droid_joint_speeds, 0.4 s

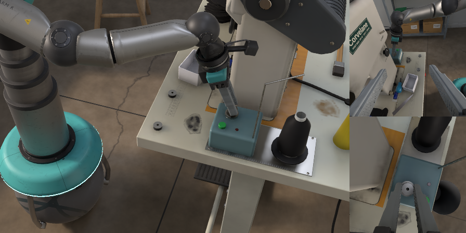R joints 68 9 -56 48 -132 75 20, 623 -68 855, 36 9 -93, 19 -98 -2, 21. L joints 60 65 -27 88 -57 90 -54, 426 240 1127, 22 -81 -54, -97 -21 -8, 80. Torso joints 208. Camera 695 -782 1595, -19 64 -74, 95 30 1

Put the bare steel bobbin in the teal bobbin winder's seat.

[-0.03, -0.02, -0.01, -0.05, -0.01, -0.07, -0.02, 1.00, 0.00, 0.00, 0.00, 0.00, 0.00, 0.00, 0.00, 0.00, 0.000]
